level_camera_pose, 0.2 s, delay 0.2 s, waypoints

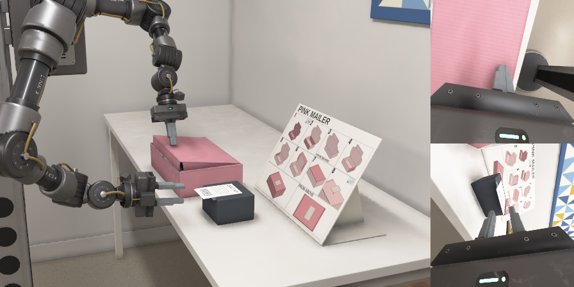R -92 548 1346, 94 10 32, 9 -100 3, 30. L -134 505 1683, 16 91 -39, -93 0 -37, 0. Base. Camera 1412, 0 29 96, 100 -1 0
R477637586594510532509400503030 L466626671516591461407500463000 B500500500

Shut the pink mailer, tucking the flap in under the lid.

R477637587594510533509400503030 L466629671 B500500501
